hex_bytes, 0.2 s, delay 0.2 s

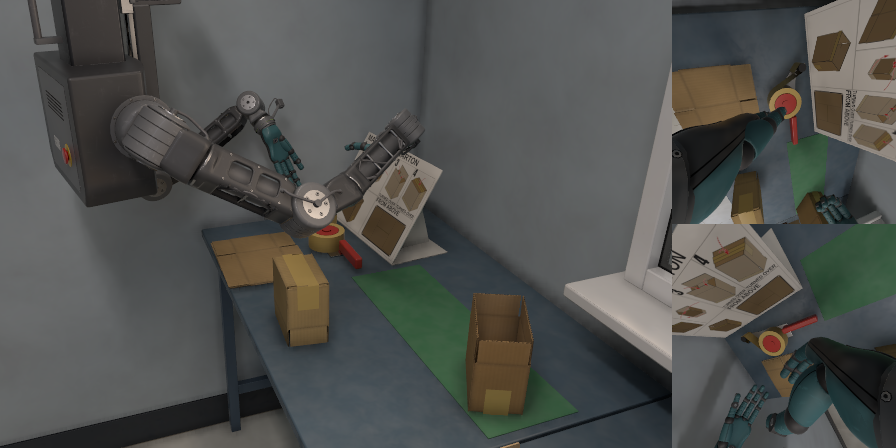R 44 538 1600, -75 12 65, 13 99 -3, 54, tips 15 13 124, 21 81 125, 4 82 125, -12 82 121. L -88 569 1710, 75 10 -65, 4 -99 -11, 30, tips 55 -104 75, 26 -144 97, 4 -153 102, -18 -145 98. Base. Camera 1652, 0 41 91, 100 -1 0

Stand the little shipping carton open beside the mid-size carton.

800800800800800800716800800800800800800800800800800800800800800800800800800B1D80080080080080080080080080080080080079E81C792
